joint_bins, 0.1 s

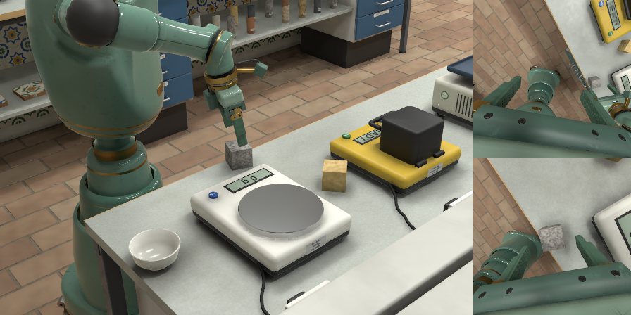R joints -40 116 32 130 104 -65 51, 394 -297 88, 16 9 -98, 44 -90 -1, 84. L joints 128 1 -95 66 163 -123 108, 474 -25 343, 0 0 -100, 0 -100 0, 110. Torso joints 332. Camera 569 -1511 745, -12 85 -51, 99 12 -3

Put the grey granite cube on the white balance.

116 132 130 124 120 133 130 195 127 128 128 129 127 129 128 255 129
